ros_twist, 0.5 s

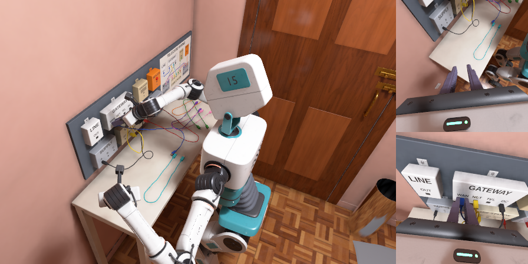R 582 120 280, 78 1 -63, 2 -100 0, 14. L 327 418 233, 38 -45 -81, -76 -64 0, 31. Base. Camera -147 877 1117, 29 -70 -66, -90 -43 6

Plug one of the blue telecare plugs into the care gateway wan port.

right_twist: {linear: {x: 0.002, y: -0.001, z: 0.000}, angular: {x: 0.00, y: 0.00, z: 0.00}}
right_gripper: {position: 0.000}
left_twist: {linear: {x: 0.000, y: 0.000, z: 0.000}, angular: {x: 0.00, y: 0.00, z: 0.00}}
left_gripper: {position: 0.031}
cmd_vel: {linear: {x: 0.000, y: 0.000}, angular: {z: 0.000}}
